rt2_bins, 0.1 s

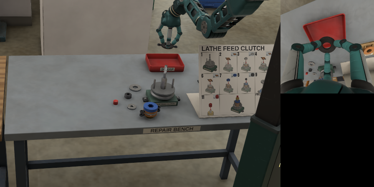R 581 -223 130, -1 0 -100, -99 -15 1, 41, tips 0 -28 151, 26 15 152, -25 15 152. Base. Camera -626 1405 1087, 54 -66 -53, -73 -68 9

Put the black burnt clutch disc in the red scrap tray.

0 128 128 120 128 128 127 209 128 128 128 128 128 128 128 128 128 128 128 128
